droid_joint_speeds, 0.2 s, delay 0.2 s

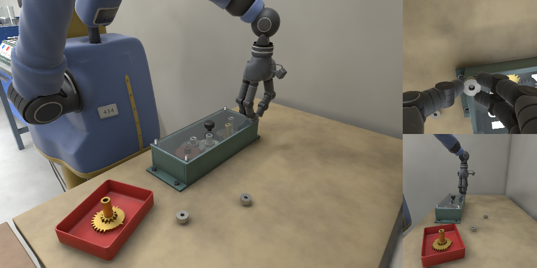R joints 153 -5 -126 104 -32 51 -52, 594 210 923, 0 0 -100, -21 -98 0, 15, tips 0 -20 176, 15 18 178, -15 18 177. Torso joints 354. Base. Camera 1000 -501 1283, -58 65 -48, 74 67 0

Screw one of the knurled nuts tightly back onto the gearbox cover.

[-0.18, 0.10, 0.23, -0.03, -0.42, -0.09, 1.75, 1.00, 0.000, 0.000, 0.000, 0.000, 0.000, 0.000, 0.000, 0.000, 0.000, -0.001, 0.000, 0.000, 0.00]
